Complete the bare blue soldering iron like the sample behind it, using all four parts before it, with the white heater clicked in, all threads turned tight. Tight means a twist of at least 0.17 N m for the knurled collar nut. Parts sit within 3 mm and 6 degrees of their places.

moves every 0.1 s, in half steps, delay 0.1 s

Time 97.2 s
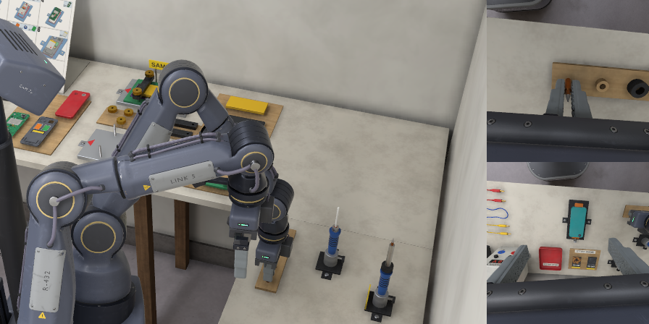C539 R510756506500600500512500599110e434714494 L527838568500600500527500596009e478720583

hold
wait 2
L498478499
L498454499
L501428498
L506414501
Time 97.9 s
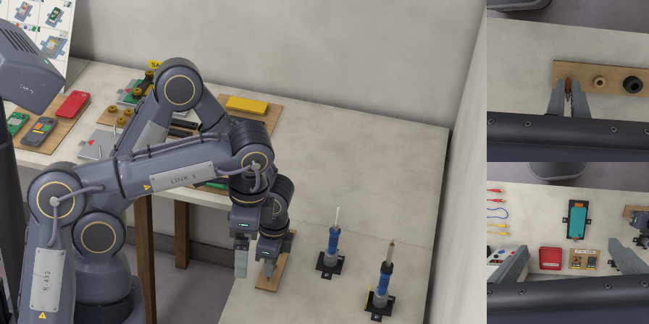C539 R510756506500600500512500599110e434714494 L527833568500600500526500596008e475718583

L515406507
L526406511
L536410516
L546418521
L557424525
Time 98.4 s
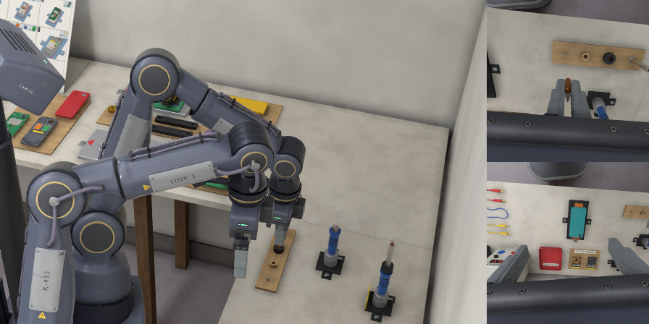C539 R510756506500600500512500599110e434714494 L533809571500600500527500596008e465713582

L563432526
L570442529
L575452534
L578468535
L577482534
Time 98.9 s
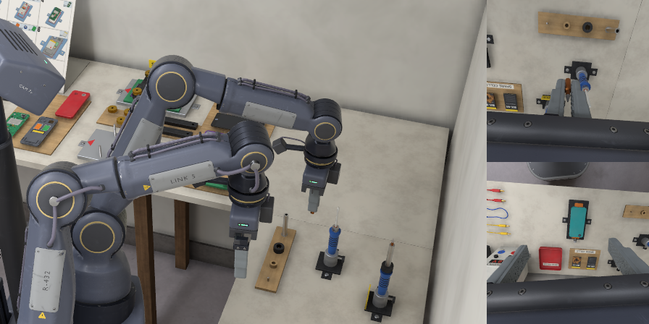C539 R510756506500600500512500599110e434714494 L551792579500600499527501596008e475718582

L557504525
L531518514
L511514505
L502504501
hold
